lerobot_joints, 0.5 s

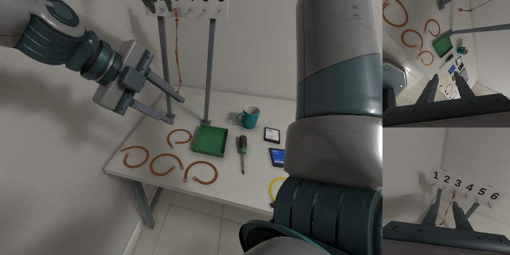R joints 142 41 -114 108 -113 102 89, 655 -383 515, 64 -61 -47, -65 -75 8, 40. L joints 143 -1 -123 106 9 24 47, 422 -248 330, -11 -67 -74, 22 -74 64, 50. Torso joints 596. Camera 120 -56 571, 59 -49 -65, -64 -77 0
{"right_j1.pos": 141.8, "right_j2.pos": 41.4, "right_j3.pos": -114.0, "right_j4.pos": 108.5, "right_j5.pos": -112.7, "right_j6.pos": 101.9, "right_j7.pos": 89.5, "right_grip.pos": 31, "left_j1.pos": 143.2, "left_j2.pos": -0.9, "left_j3.pos": -122.8, "left_j4.pos": 106.2, "left_j5.pos": 9.4, "left_j6.pos": 24.0, "left_j7.pos": 46.7, "left_grip.pos": 39, "t1.pos": 596.3}

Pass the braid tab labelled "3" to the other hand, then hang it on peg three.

{"done": true}
